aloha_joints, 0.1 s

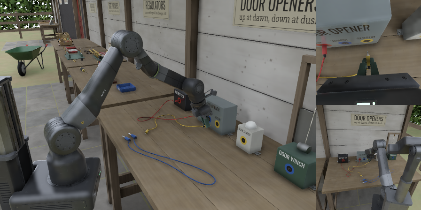R joints -27 49 70 -4 39 10, 689 240 64, 34 13 -93, 34 -94 0, 10. Torso joints 451. Base. Camera 365 -892 630, 7 93 -37, 100 -8 -2
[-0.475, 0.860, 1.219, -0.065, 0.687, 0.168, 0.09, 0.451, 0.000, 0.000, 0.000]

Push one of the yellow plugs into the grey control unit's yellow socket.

[-0.469, 0.897, 1.158, -0.058, 0.706, 0.149, 0.00, 0.451, 0.000, 0.000, 0.000]
